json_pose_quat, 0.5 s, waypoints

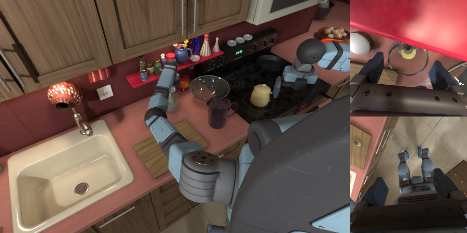R 433 16 501, 0 0 -100, 0 -100 0, 94. L 775 574 171, 8 11 -99, 79 -62 0, 94. Camera -252 268 1036, 66 18 -72, 23 -97 -3
{"right": {"position": [0.433, 0.016, 0.501], "rotation": [0.000, -1.000, 0.000, 0.000], "gripper": 0.094}, "left": {"position": [0.775, 0.574, 0.171], "rotation": [0.030, -0.897, -0.436, -0.061], "gripper": 0.094}}

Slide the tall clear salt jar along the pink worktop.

{"right": {"position": [0.432, 0.016, 0.501]}, "left": {"position": [0.775, 0.575, 0.172], "gripper": 0.047}}
